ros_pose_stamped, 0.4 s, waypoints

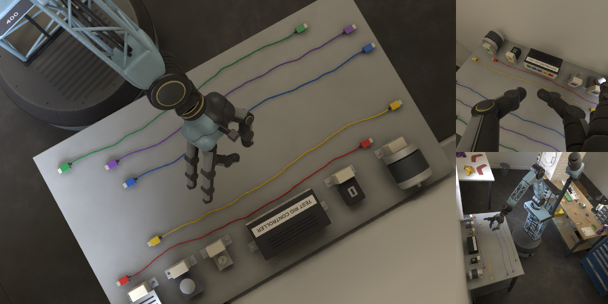R 762 85 273, 62 8 -78, 9 -100 -3, 20, tips 0 -23 176, 30 125 157, 0 20 178, -30 125 157. Base. Camera 820 -11 1486, -6 6 -100, 72 70 0
pose: {position: {x: 0.7617, y: 0.0847, z: 0.2728}, orientation: {x: -0.943, y: -0.037, z: -0.330, w: 0.031}}
gripper: {position: 0.0202}
thumb: {thumb_x: 0.0000, thumb_y: -0.0232, thumb_z: 0.1760}
index: {index_x: 0.0303, index_y: 0.1245, index_z: 0.1569}
middle: {middle_x: 0.0000, middle_y: 0.0203, middle_z: 0.1780}
ring: {ring_x: -0.0303, ring_y: 0.1245, ring_z: 0.1569}
base: {forward: 0.0000, left: 0.0000, turn_left: 0.000}

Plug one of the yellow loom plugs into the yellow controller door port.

pose: {position: {x: 0.8116, y: -0.0049, z: 0.2558}, orientation: {x: -0.928, y: 0.200, z: -0.310, w: -0.060}}
gripper: {position: 0.0207}
thumb: {thumb_x: 0.0000, thumb_y: -0.0233, thumb_z: 0.1755}
index: {index_x: 0.0303, index_y: 0.1246, index_z: 0.1575}
middle: {middle_x: 0.0000, middle_y: 0.0209, middle_z: 0.1784}
ring: {ring_x: -0.0303, ring_y: 0.1246, ring_z: 0.1575}
